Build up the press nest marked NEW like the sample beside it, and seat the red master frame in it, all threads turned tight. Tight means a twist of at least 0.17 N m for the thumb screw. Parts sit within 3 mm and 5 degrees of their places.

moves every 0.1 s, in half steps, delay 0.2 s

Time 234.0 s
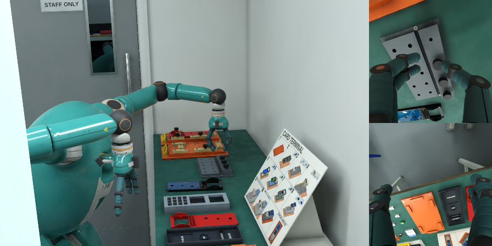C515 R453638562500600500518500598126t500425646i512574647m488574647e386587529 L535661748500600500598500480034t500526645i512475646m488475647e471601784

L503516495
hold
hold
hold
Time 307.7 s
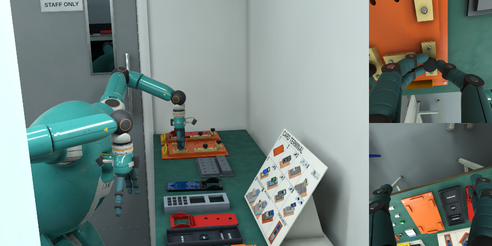C515 R453638562500600500518500598126t500425646i512574647m488574647e386587529 L489667782500600500490500401013t500517645i512489646m488486646e421584798

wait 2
Lt500476488i500517492m500518492
Lt500490496i500507497m500508497
Lt500501500i500499500m500499500
Lt500502500i500498500m500498500
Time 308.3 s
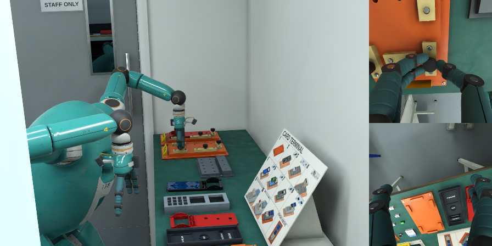C515 R453638562500600500518500598126t500425646i512574647m488574647e386587529 L490667782500600500496500400013t500517645i512489646m488485646e421584798

Lt500503500i500497500m500497500
Lt500503500i500497500m500496500
Lt500506500i500490500m500494500
L500500500t500505500i500489499
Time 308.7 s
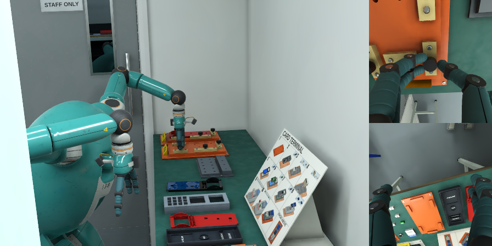C515 R453638562500600500518500598126t500425646i512574647m488574647e386587529 L489667782500600500496500400020t500521645i512485647m488482646e421584798

Lt500502500i500492500
Li500497500
hold
Li500501500
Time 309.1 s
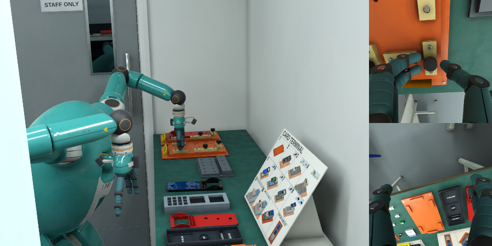C515 R453638562500600500518500598126t500425646i512574647m488574647e386587529 L489667782500600500496500400030t500524645i512476647m488477646e421584798

L500498500
L500486500
L501470498
L503470479
L505478455t500503500i500497500m500497500
L506488428500498500500t500511500i500489500m500489500
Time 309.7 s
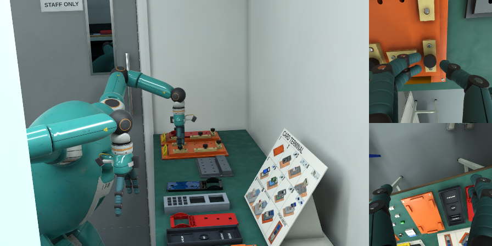C515 R453638562500600500518500598126t500425646i512574647m488574647e386587529 L490663781500600500496500400030t500524645i512477646m488477646e420583798

L510496409t500519500i500481500m500480500
L511500396500498500500t500525500i500475500m500475500
L510500392t500523500i500476500m500476500
L510500392498498500500t500516500
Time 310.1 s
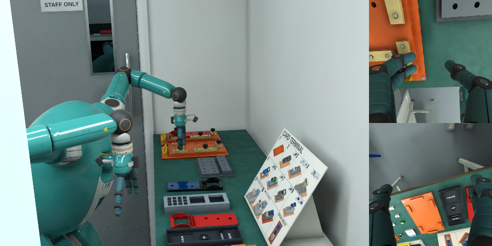C515 R453638562500600500518500598126t500425646i512574647m488574647e386587529 L491661764500600501497501400055t500537646i512465647m488465647e426584798

L510500392
L512500392500496500500
L512500392
L512500392498498500500e599516458
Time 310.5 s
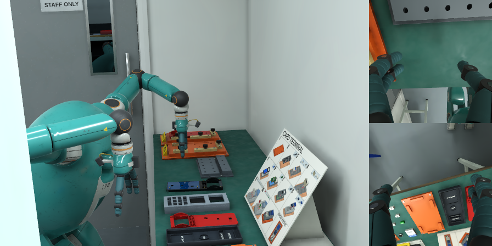C515 R453638562500600500518500598126t500425646i512574647m488574647e386587529 L493661741500600501498501400094t500556646i512445647m488445647e442587796

L510500392498498500500
L510500392
L510502392498498500500
L510500392498496500500
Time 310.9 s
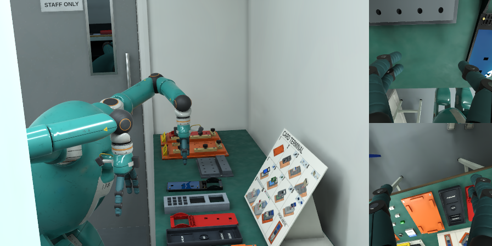C515 R453638562500600500518500598126t500425646i512574647m488574647e386587529 L496661715500600501500501400095t500557646i512445647m488445647e470592783

L510498392e577506414
L510498392
L510500392500498500500
L510500392
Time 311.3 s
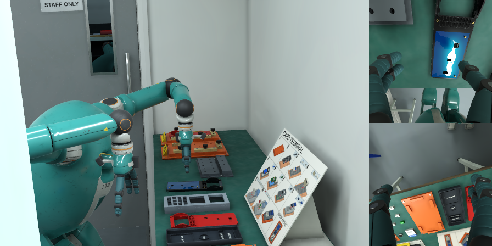C515 R453638562500600500518500598126t500425646i512574647m488574647e386587529 L498661691500600501501501400095t500557646i512445647m488445647e487595764

L510500394498498500500
L510500392
L510500392e527502396
L510500394500498500500e518498394
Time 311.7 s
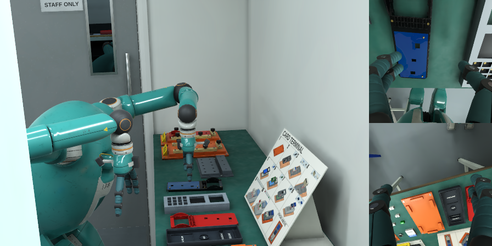C515 R453638562500600500518500598126t500425646i512574647m488574647e386587529 L500661671500600501503501400095t500557646i512445647m488445647e496597747

L510500394
L510500392498498499500
L510500394498498499500
L510500394500498500500
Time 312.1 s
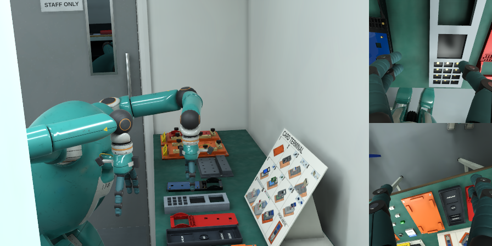C515 R453638562500600500518500598126t500425646i512574647m488574647e386587529 L503661648499600502504502400095t500557646i512445647m488445647e500598724

L510500392500498500500
L509502397
L510502402500498498500
L508504418
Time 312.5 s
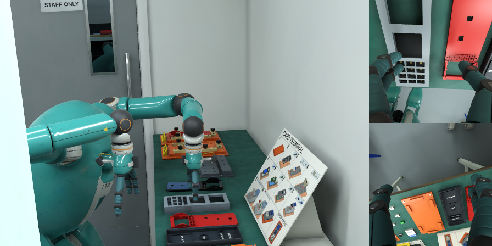C515 R453638562500600500518500598126t500425646i512574647m488574647e386587529 L505661624499600502506502400095t500557646i512445647m488445647e498599700

L507508436498498500500
L507514461
L504522484
L501518498
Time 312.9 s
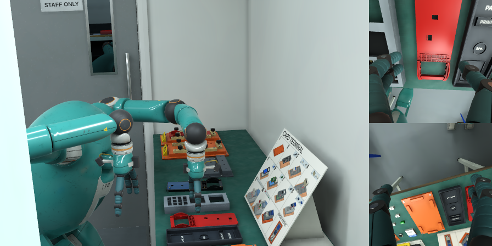C515 R453638562500600500518500598126t500425646i512574647m488574647e386587529 L506662608499600501507502400095t500557646i512445647m488445647e490602681

hold
hold
L504516501t500498500i500502500m500501500
L507534502
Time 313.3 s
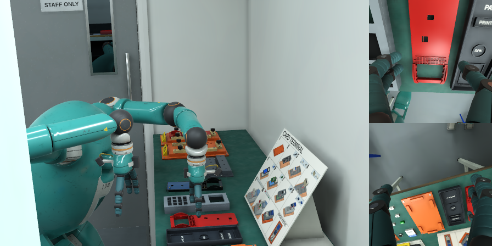C515 R453638562500600500518500598126t500425646i512574647m488574647e386587529 L507665607500600501507501400095t500557646i512445647m488445647e489604678

L507542502500498498500
L507540502m500501500
L504532501
L502524501
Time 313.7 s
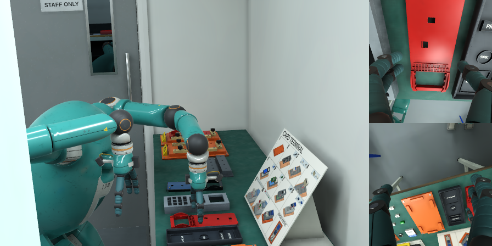C515 R453638562500600500518500598126t500425646i512574647m488574647e386587529 L508671607500600501508501400092t500555646i512446647m488445647e489607679

L500520500
L500516500
L500510500
hold
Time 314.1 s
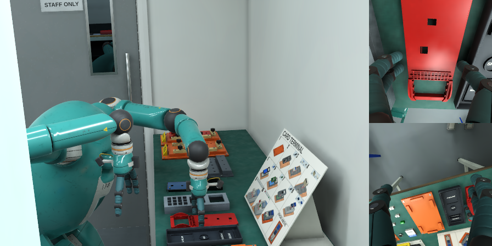C515 R453638562500600500518500598126t500425646i512574647m488574647e386587529 L509677608500600501508501400092t500555646i512446647m488446647e489610678

hold
Lt500496500i500505500m500505500
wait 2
Lt500497500i500506500m500505500
Lt500497500i500506500m500506500
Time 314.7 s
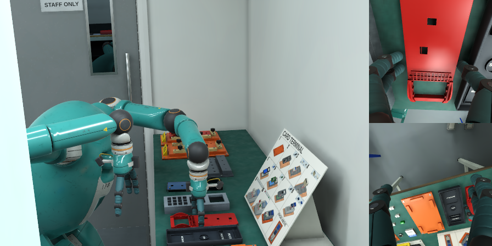C515 R453638562500600500518500598126t500425646i512574647m488574647e386587529 L509677608501600501508501400088t500553646i512448646m488448646e489610678

Lt500502500
Li500506501m500506501
Lt500499500i500502501m500502501
Lt500494500i500505500m500504500
Lt500489500i500508500m500507500
Lt500489500i500510500m500510500
hold
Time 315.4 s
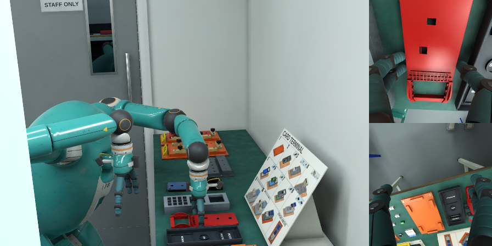C515 R453638562500600500518500598126t500425646i512574647m488574647e386587529 L509677608501600501508501400083t500552645i512451646m488451646e489610678

L500496498t500490500i500511500m500511500
L501480498
L502454501t500489500
L501430504
L499428519
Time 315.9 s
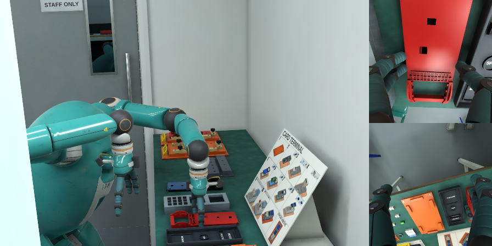C515 R453638562500600500518500598126t500425646i512574647m488574647e386587529 L509674607501600501508501400081t500551646i512453646m488453647e489610678

L498444542
L499466568
L498486591
L498496604
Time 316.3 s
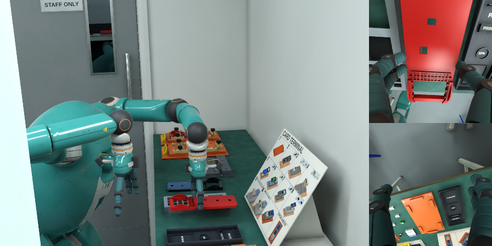C515 R453638562500600500518499598126t500425646i512574647m488574647e386587529 L508660616501600501508500400081t500551646i512453647m488453647e494600689

L496500606
L496500606
L496500606502502500500e508488605
L498500606e501488601
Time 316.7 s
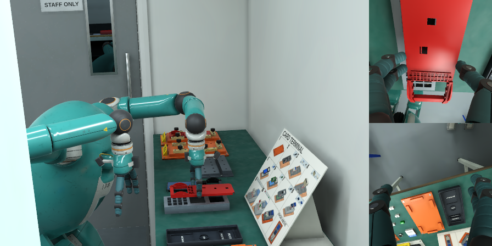C515 R453638562500600501518499598126t500425646i512574647m488574647e386587529 L508660636501600500508500400081t500551646i512453647m488453647e499599707

L498500606e494492605
L497502608e487496602
L496500606e479492602
L496500606
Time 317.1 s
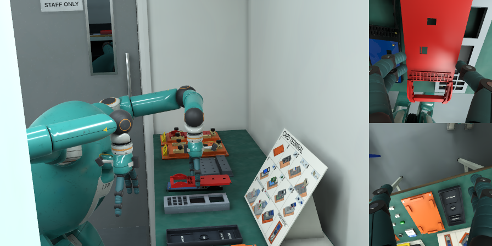C515 R453638562500600501518499598126t500425646i512574647m488574647e386587529 L507660659501600501507501400081t500551646i512453647m488453647e500597730

L498500606
L498500606
L498500606
L496500606
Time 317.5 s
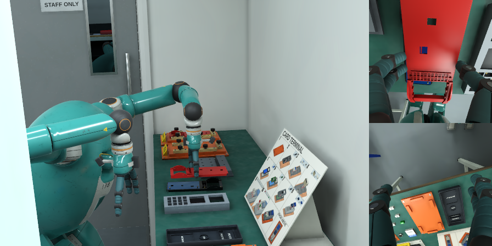C515 R453638562500600501518499598126t500425646i512574647m488574647e386587529 L506660685500600501507501400081t500551646i512453647m488453647e491596758

L496500606502500500500
L496500606e429484578
L498500606e425482571
L498498606e420484566
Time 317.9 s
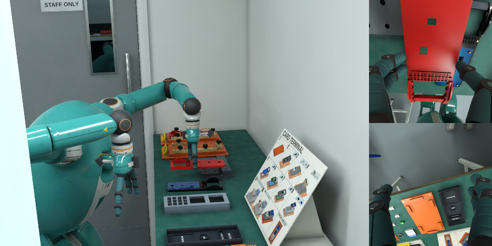C515 R453638562500600501518499598126t500425646i512574647m488574647e386587529 L505660705500600501507501400081t500551646i512453647m488453647e481595772

L497498608
L496500606
L498500606502498500500
L496500606
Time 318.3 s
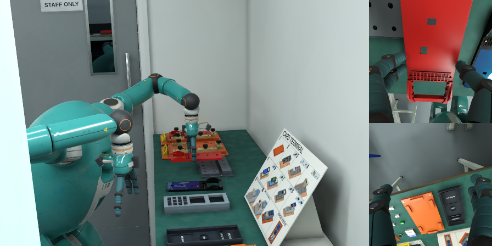C515 R453638562500600500518499598126t500425646i512574647m488574647e386587529 L504660729500600500507500400081t500551646i512453647m488453647e464592787

L496500606
L496500606
L496500606
L497500608
